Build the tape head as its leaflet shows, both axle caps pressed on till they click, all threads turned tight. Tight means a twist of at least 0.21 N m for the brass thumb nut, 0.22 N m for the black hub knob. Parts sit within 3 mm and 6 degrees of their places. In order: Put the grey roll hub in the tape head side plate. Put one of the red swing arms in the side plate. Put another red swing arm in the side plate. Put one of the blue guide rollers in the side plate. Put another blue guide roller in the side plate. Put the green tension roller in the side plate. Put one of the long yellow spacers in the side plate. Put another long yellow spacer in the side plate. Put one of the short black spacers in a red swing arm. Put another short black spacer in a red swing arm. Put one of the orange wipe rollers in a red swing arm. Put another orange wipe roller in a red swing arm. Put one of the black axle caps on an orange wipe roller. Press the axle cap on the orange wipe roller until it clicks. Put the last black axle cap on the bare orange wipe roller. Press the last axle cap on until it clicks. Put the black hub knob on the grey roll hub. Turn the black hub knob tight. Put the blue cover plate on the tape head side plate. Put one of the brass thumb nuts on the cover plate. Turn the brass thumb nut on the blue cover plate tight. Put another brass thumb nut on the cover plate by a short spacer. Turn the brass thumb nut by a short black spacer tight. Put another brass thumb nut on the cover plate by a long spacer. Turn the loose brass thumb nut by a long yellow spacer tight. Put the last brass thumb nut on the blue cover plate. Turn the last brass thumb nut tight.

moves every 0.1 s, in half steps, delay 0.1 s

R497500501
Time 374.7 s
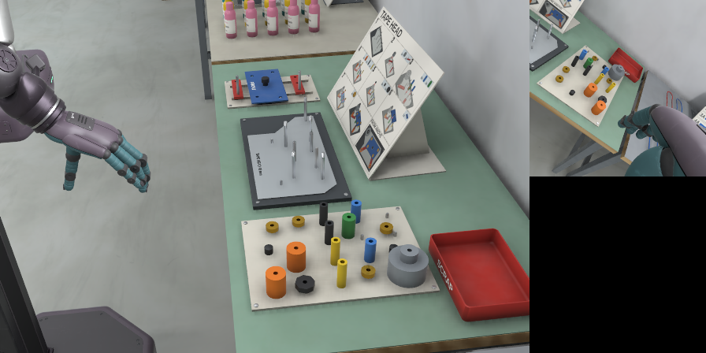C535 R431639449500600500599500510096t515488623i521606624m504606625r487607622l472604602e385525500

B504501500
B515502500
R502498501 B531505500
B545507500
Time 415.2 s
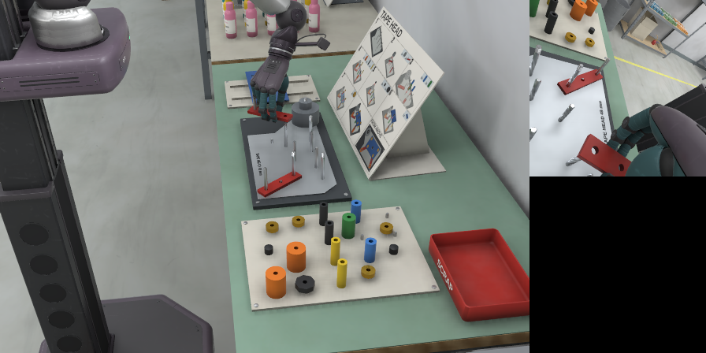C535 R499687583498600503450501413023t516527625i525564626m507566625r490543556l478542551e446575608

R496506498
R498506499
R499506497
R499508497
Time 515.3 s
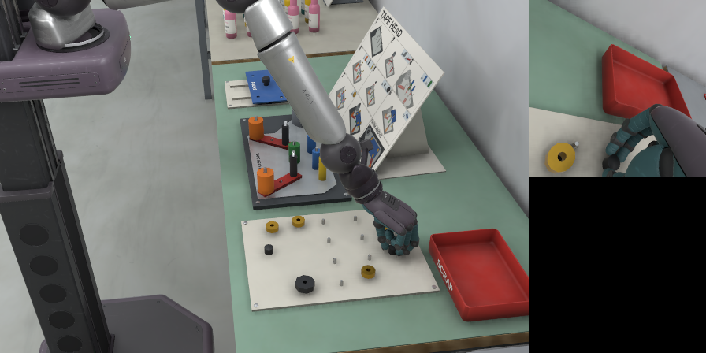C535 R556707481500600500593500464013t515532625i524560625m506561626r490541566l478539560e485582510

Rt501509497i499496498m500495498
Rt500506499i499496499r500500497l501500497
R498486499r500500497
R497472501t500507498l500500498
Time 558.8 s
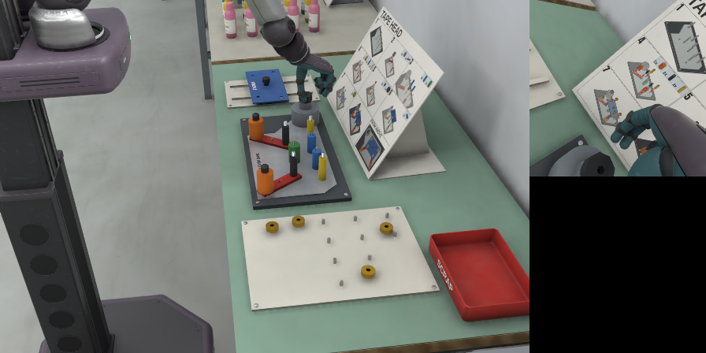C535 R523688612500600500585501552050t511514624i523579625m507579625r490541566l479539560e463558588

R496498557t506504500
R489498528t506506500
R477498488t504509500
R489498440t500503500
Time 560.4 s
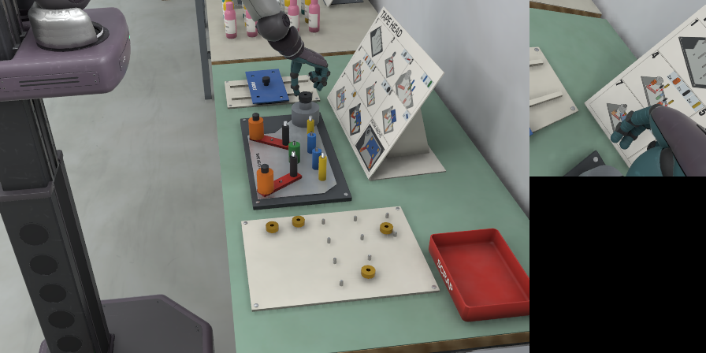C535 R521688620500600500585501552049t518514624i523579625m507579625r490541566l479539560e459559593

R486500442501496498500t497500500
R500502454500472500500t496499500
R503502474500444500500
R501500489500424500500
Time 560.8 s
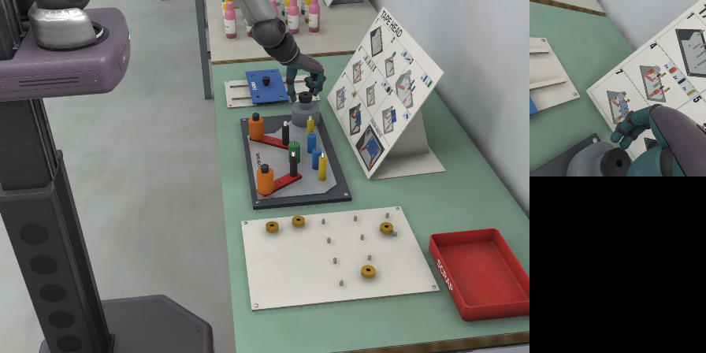C535 R518689612500600500581500559048t516516624i523579625m507579625r490541566l479539560e460558592

R500496496500436500500e578496385
R499496497502462501500
hold
hold
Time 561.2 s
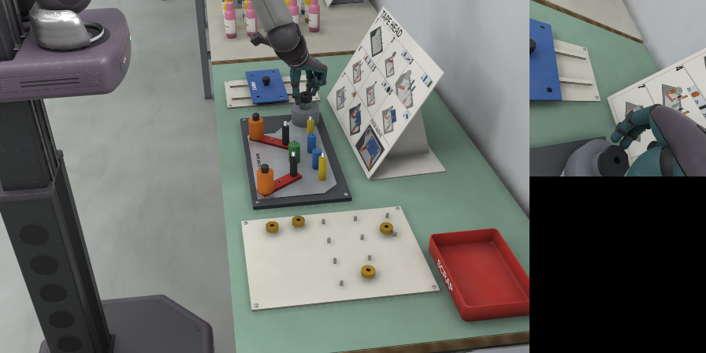C535 R519689611500600499558500582048t515516624i523579625m507579625r490541566l479539560e472557575

hold
hold
Rt500509500i500491500m499491500
Rt500512500i500489500m499488500
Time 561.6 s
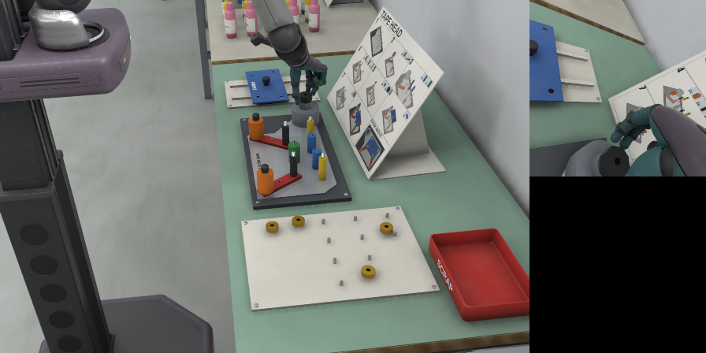C535 R519689612500600500557500582048t515516624i523578625m507579625r490541566l479539560e473557573

Rt500511500i500489500m500488500
Rt500500499i500501500m500500499
Rt501510497i500497499m500496498r500500499l500501498
Rt502523492i499491497m499490495r500500497l500500497
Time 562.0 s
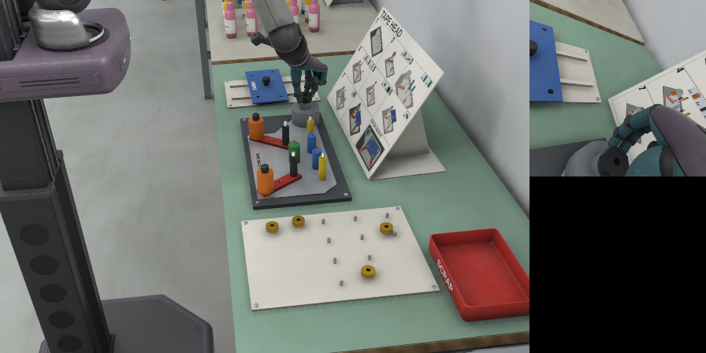C535 R519689612500600500557500582033t515523624i524571625m506571625r490541566l479539560e473557573

Rt503530489i498486496m499485494
Rt502526492m500486495r500500497l501500497
R498496499500510500500t501519495i499489498m500488497r500500497e488500523
R498498499500536500500l501501498e453500575
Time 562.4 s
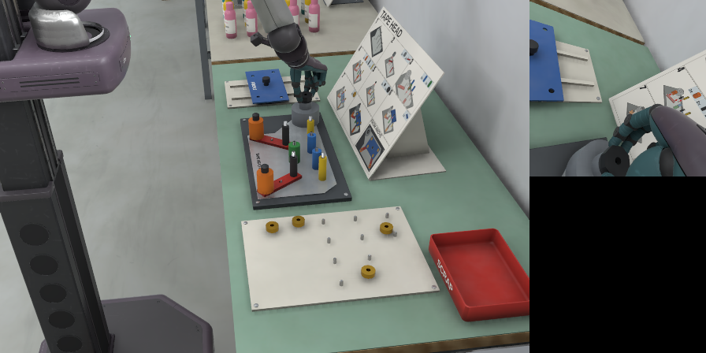C535 R519689611499600500557500582028t516527623i523569625m506571625r490540562l479539556e473557573

R498498499498564499500r500500497l500500498e416506623
R498498499499588497500t502521493m500487495l500500498
R500496496499604497500t505525492i498489497m500485495r500501497l500500498
R501498494499614497500t507528490i498488496m499483494l500501498
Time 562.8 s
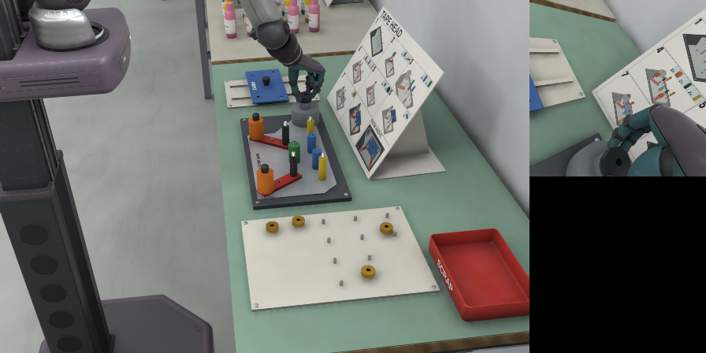C535 R519689612499600500583500556027t511527623i524567625m506571625r490540559l479540553e463557588

R500496491498620499500t509530489i497487496m499482493r500501498
R500496491498622499500t510530489i497488496r499501498l500501499
R499496490498622499500t512530489l500501499e366598589
R497496489498598499500e405588558
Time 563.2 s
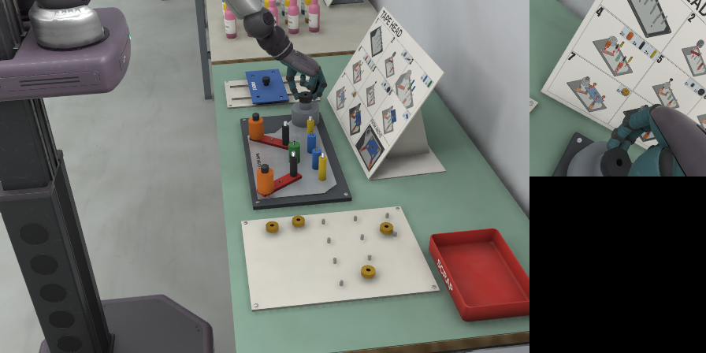C535 R519689613500600501600501493026t508527623i525566624m508571625r490542557l479541552e440566609

R496496486498562499500t515528490i497490497r500501499e448554529
Rt517527490i497491497
Rt519526491i497492498
hold
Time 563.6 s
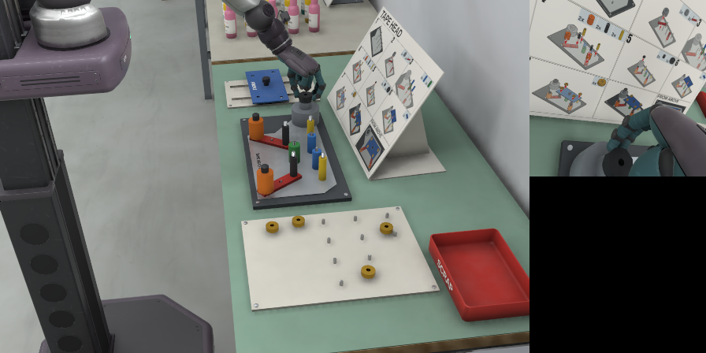C535 R519689614500600502592500461026t507528623i525565624m509573626r490543556l478541551e429576616

Rt520525491
Rt512518495i498495498m497486495
R495496484t503505499i499498499m499496499
R497496485t499499500i500501500m500501500
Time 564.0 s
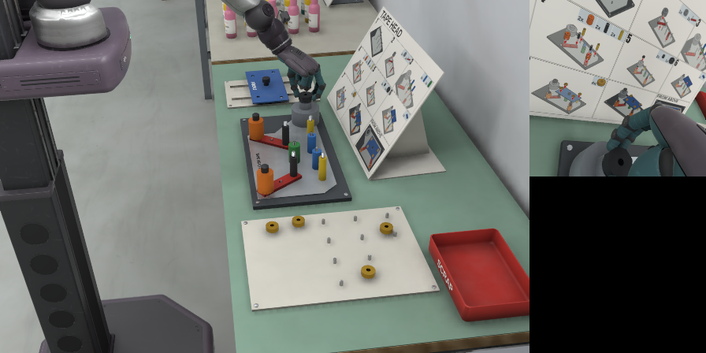C535 R519689614501600501592500461027t509528623i525565625m509574626r490543556l478541551e428576616

Rt499497500i500503500m500503500
R499494486497504501500t499494500i499505500m500504500r500500501
R497478489497494501500t503486500i499512500m499510499r500497503l501498503
R495464504500482500500t505488501i499512500m498505500r500498506l500498505
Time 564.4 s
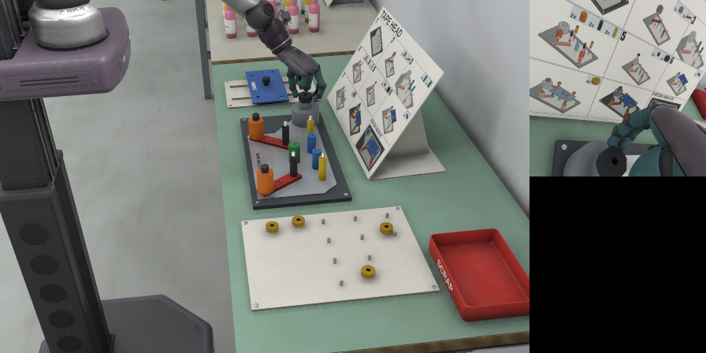C535 R519688612500600500591500459034t508524623i526570625m509577626r490543556l478541551e428576616

R484456530500468500500t506493501i499508500m498500500r500499504l500499504
R469462558500460500500t504499501i499501500r500500503l500500502
R454474585500454500500r500500502l501500502
R448486601500452500500t501501500r500500502
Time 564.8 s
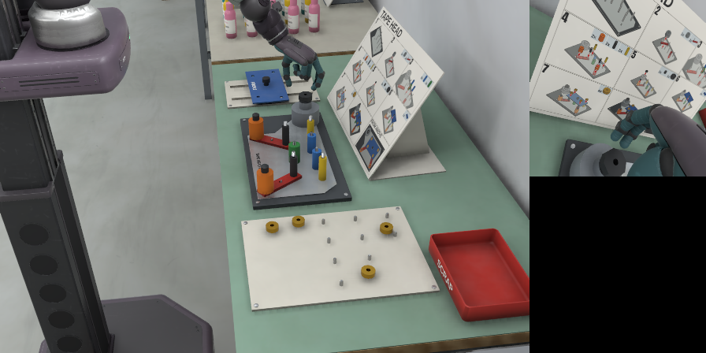C535 R516682618500600500597500476052t514513624i524580625m507580626r490540562l478540556e427568615

R444500608500452500500r500500502
R443506610500452500500r500500502l500500502
R443512610500450500500r500500502
R443516610500450500500r500500502l500500502
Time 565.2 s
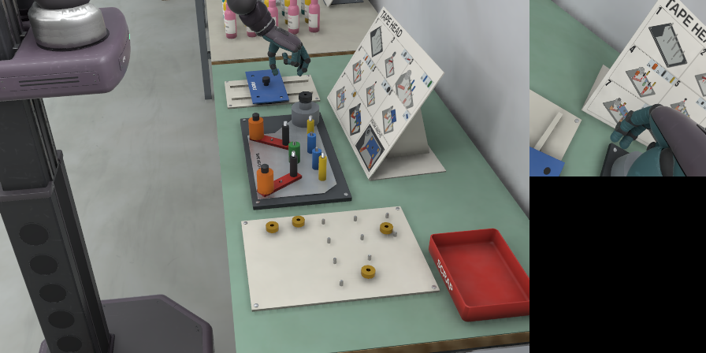C535 R507682636500600500600500504050t515514624i524580625m507580626r490540564l479539558e422565616

R444522608500450500500
R443526606502452501500
R446532600502452501500
R452538590502454501500
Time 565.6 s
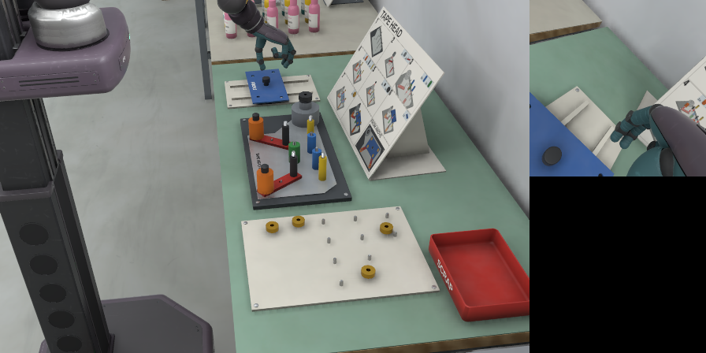C535 R498686655500600499595500533050t515514624i524579625m507580626r490540566l479539559e421567617

R465544565503460499500
R476546540503468499500
R489540517
R494528506
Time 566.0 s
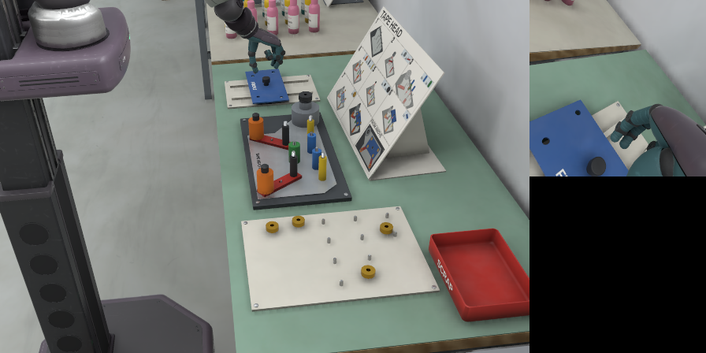C535 R493693666500600500585500553050t515514624i524579625m507580626r490540566l479539559e425572617

R498514499500498500500
hold
hold
hold
R499502497t500501500i500499500m499498499
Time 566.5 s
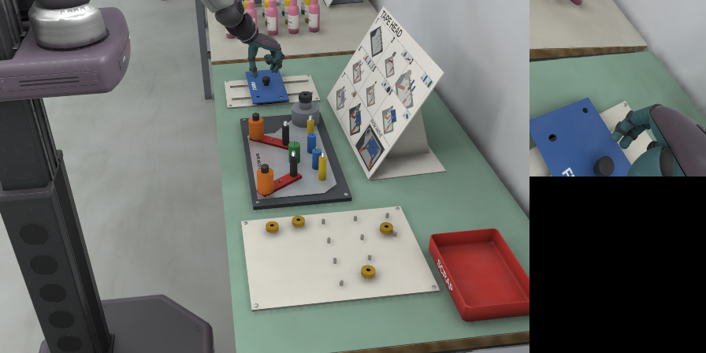C535 R493696666500600500584500555050t515514624i524579625m507580626r490540566l479539559e426575617

R500512496t500512500i500488500m499487499
R501526494
R501530494t500511500i500488500m500488500
R499528497t500510500i500490500m500491500
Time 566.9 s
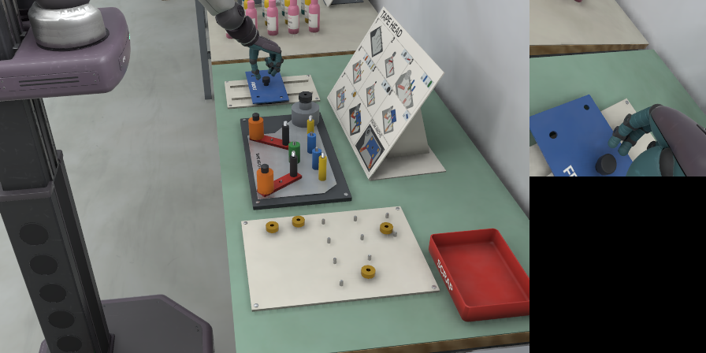C535 R493699666500600500584500555029t515524624i524569625m506568625r490540566l479539559e426577617

R498518499t500505500i500495500m500496500
R498510499t500504500m500496500
Rt501502499i499498499m500498499
Rt501510497i499494498m500495498r500500498l500500498
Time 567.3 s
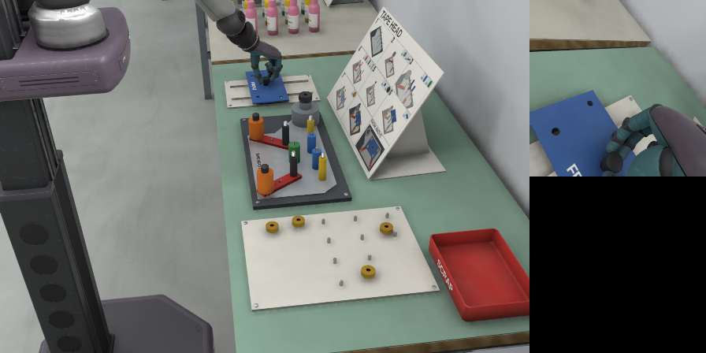C535 R493702666500600500584500555019t515530625i524563626m506563625r490540566l479539559e427581618

Rt502517494i498491497m500492496r500500497
Rt502519494i498490497m500491496l501500497
Ri498490497r500500497
R499496497r500500497l501501498
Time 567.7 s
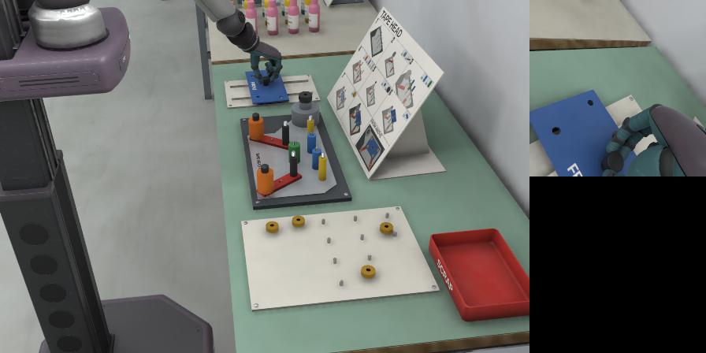C535 R493703666500600500584500555016t515531624i524562625m506562625r490540563l479539557e427581618

R499486497l501501498
R498470495r500500497l500500498
R500446487l500500498
R504426472
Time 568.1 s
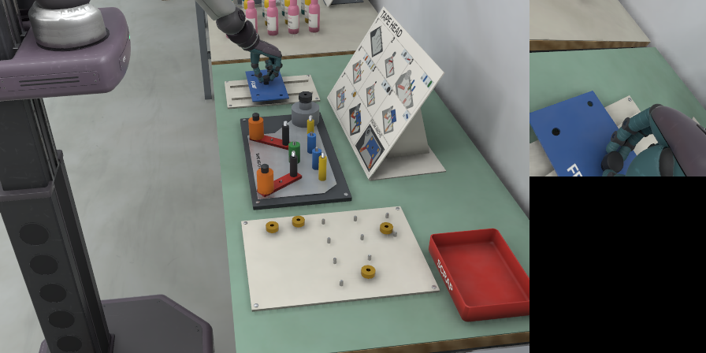C535 R493700666500600500584500555016t515531624i524562625m506562625r490540560l479540554e427580617

R511412447r500501498l500501498
R518408421
R522414396
R525424382r499501499l500501499
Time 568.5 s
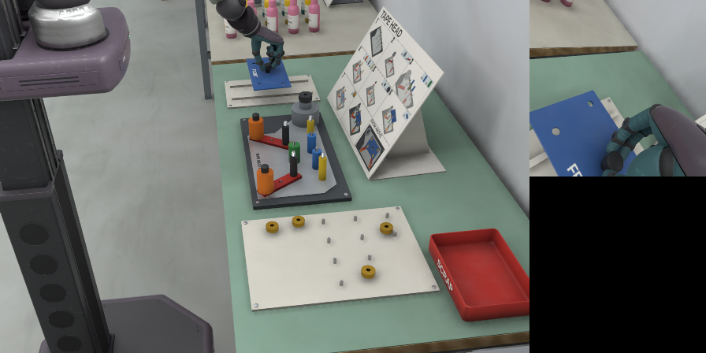C535 R495687657501600500584500555016t515531624i524562625m506562625r490541558l479541552e428565614

R524438375499502502500
R526448371
R526458367r500501499e551440439
R528464363e555448436
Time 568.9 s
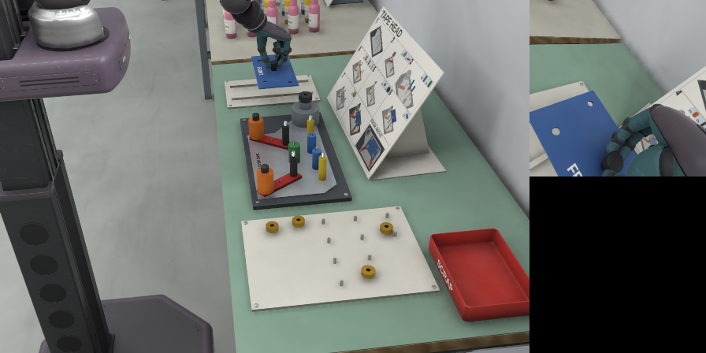C535 R499678639500600500584500554016t515531624i524562625m506562625r490542557l478542551e436550605

R527472362e556456435
R528476363e561462429
R527482362e562470427
R529486361e564476423
